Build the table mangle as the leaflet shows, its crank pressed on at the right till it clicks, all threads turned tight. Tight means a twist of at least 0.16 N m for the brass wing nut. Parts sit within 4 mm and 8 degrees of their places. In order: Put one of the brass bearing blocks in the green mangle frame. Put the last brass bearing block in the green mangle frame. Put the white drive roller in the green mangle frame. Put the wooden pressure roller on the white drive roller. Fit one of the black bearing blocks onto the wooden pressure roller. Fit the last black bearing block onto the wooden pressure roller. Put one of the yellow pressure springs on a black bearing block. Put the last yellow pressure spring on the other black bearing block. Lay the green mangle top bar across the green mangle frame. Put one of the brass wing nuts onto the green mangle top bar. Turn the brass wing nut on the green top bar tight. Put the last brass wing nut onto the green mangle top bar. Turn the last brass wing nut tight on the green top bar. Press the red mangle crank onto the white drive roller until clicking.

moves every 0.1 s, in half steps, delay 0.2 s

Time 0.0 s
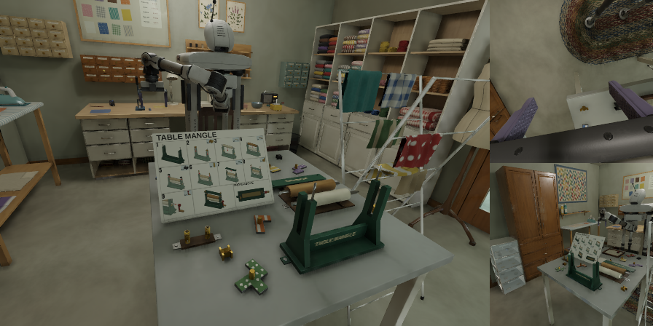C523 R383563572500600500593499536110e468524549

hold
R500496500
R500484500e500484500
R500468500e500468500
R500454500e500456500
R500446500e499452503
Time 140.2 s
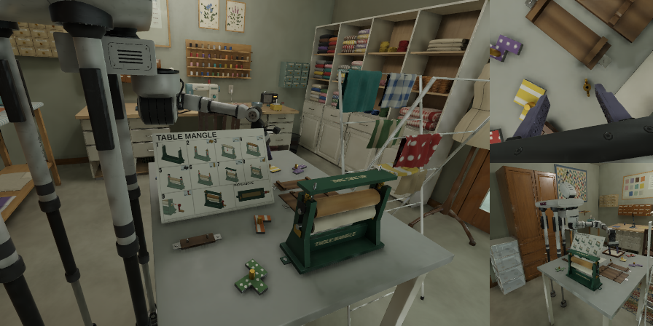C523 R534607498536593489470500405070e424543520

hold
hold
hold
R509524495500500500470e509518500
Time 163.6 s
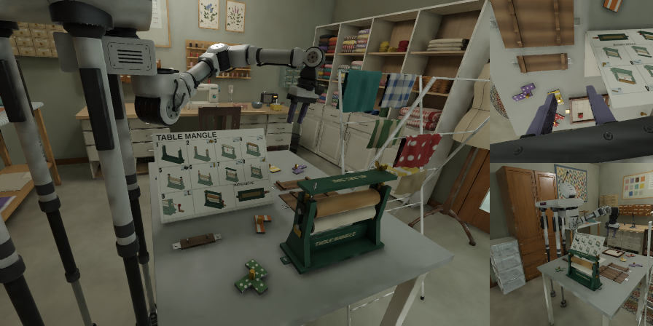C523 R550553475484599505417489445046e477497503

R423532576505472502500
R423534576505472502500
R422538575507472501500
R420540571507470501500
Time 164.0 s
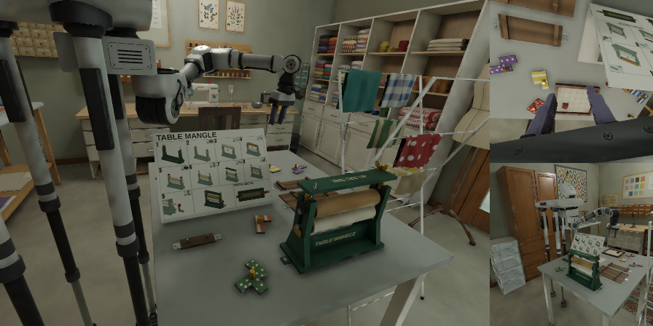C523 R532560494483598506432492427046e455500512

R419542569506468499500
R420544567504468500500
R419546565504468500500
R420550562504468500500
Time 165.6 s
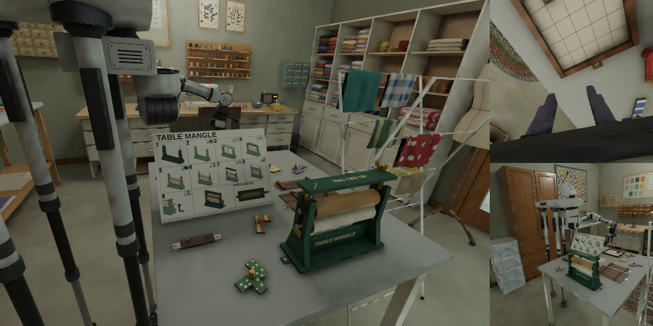C523 R464603542481598496520500402046e397516510

R445538533500478500500
R467522519500488500500
hold
hold
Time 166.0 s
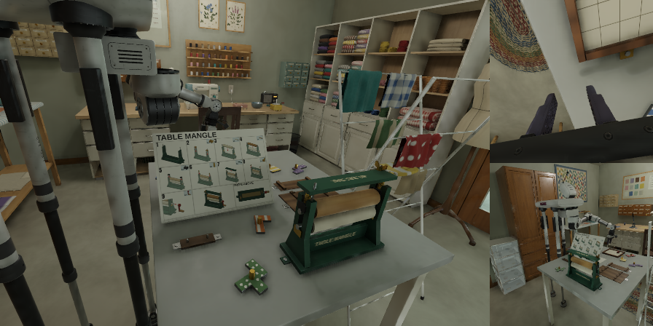C523 R453611549481598492535500406046e393521508

hold
hold
B499500500
B492499500
B480497500
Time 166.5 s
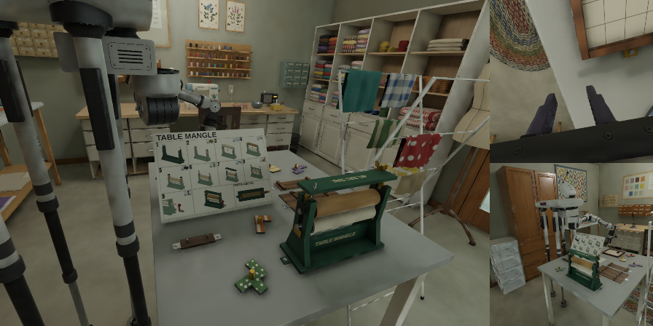C523 R453611549480598493535500406046e393521508

B465494501
B452492501
B443491501
B438491501
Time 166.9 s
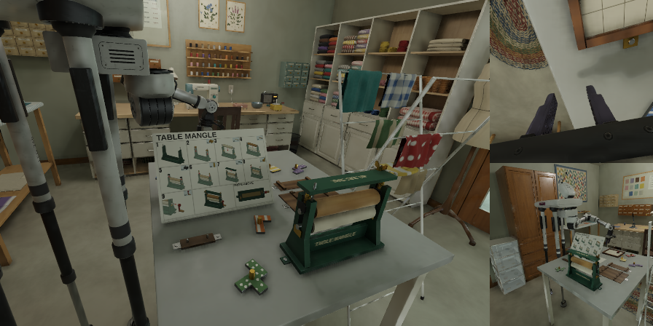C523 R447611546480598492535500406046e387521505

B437491501
B440491501
B447492501
B458494501
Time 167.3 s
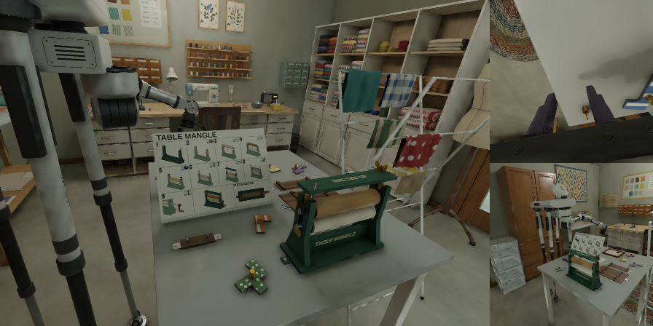C523 R424611533480598493535500406046e364521492

B471496500
B485498500
hold
hold
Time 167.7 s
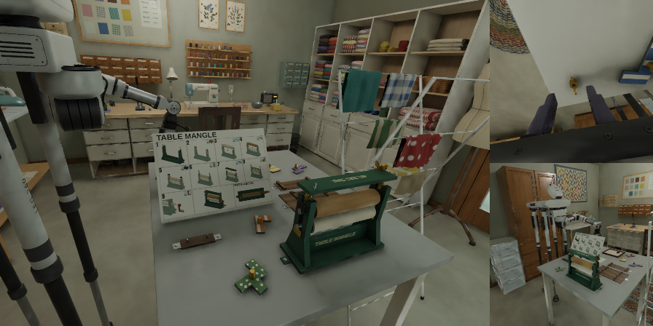C523 R407610524481598493535500406046e348521483

hold
hold
hold
hold
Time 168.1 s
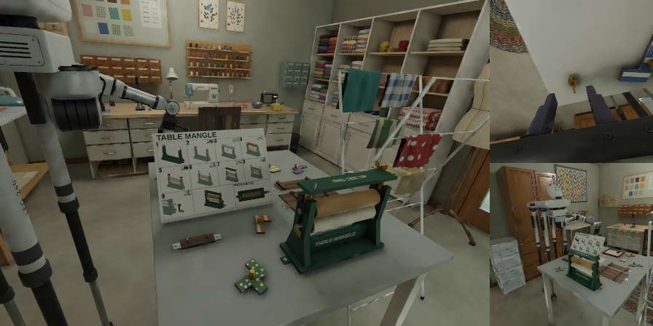C523 R407611524480598492535500406046e347521483

hold
R493524495500502500494
R484546490
R485558492500502500500
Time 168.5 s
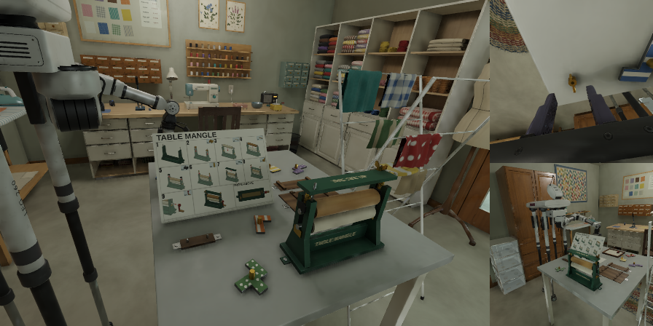C523 R407611524480598493535500406046e347521483

R491552496
R496544497
R497532499
R497518499
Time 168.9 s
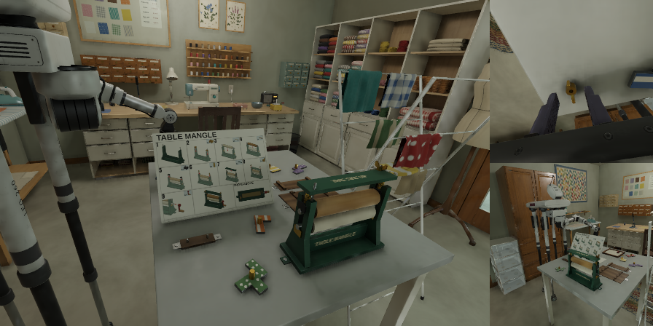C523 R404622522480598493534500406040e346526483

hold
hold
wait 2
R500500500500500500460
hold
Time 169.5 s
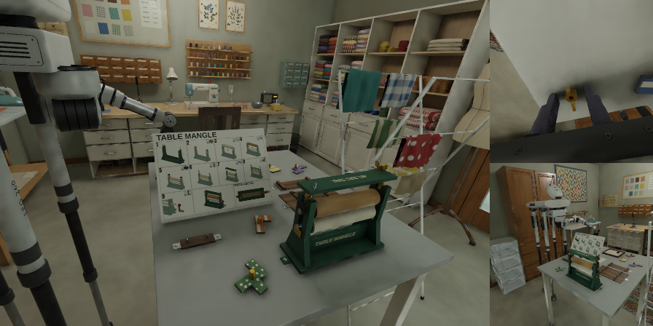C523 R403625522480598493534500406040e346528483

hold
hold
hold
hold
R500496500
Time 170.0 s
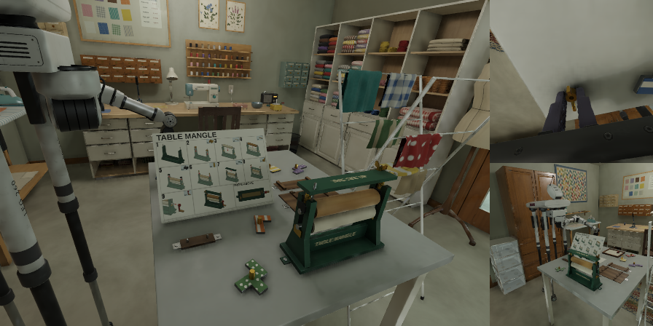C523 R403625522480598493534500406017e346528483

R500478500
R502456499502498499500
R506428495506492499500
R512410489511484499500
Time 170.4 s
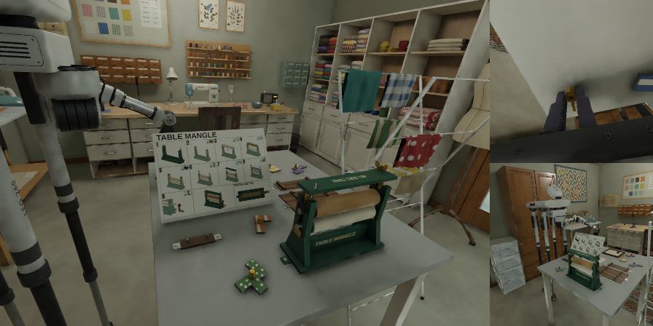C523 R404621522481598493534500406016e345525482

R525400478511480499500
R535402468511480499500
R546406458510480497500
R551412451509480495500e502458487
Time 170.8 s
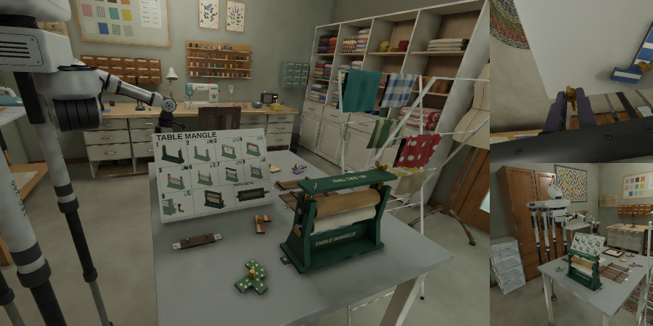C523 R407604519482598498544506411016e344516480

R556418444506482495500e500488496
R559424440506482495500e504492500
R563430438503482494500e513498507
R565434435503482494500e521502514
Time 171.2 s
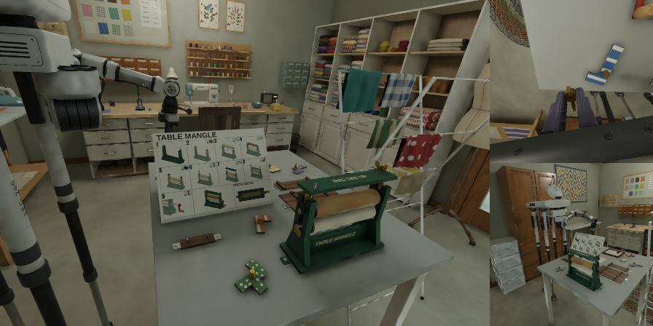C523 R418586508485599502556510418016e344507477

R568440431502482495500e531492516
R570442430502484495500
R570446427501484493500e546486519
R571448425501482493500e550502526
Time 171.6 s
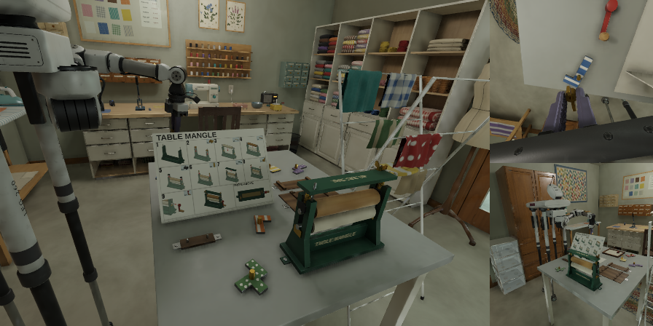C523 R434571493489599503568510427016e351504480

R571454425499482494500e558494524
R573456424497482495500e565480520
R574460421496482493500e572498526
R575464418496482493500e580500524
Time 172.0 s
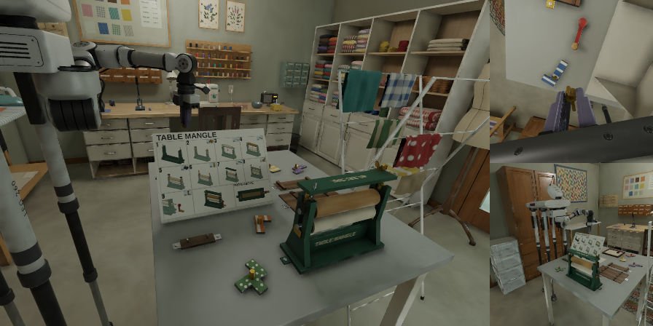C523 R448561477493600503577507437016e362502484

R575468418496482493500e583490516
R575468418495480496500e590496516
R576474416495480496500e595498514
R576478416495478496500e602506510
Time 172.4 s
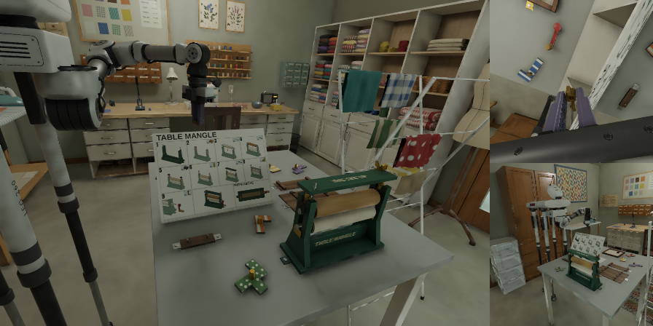C523 R464554460497600500585502447016e380501488

R576482416495478496500e603506503
R576484413493478495500e600498493
R576488413491478496500e602502488
R576492413492476497500e605514486
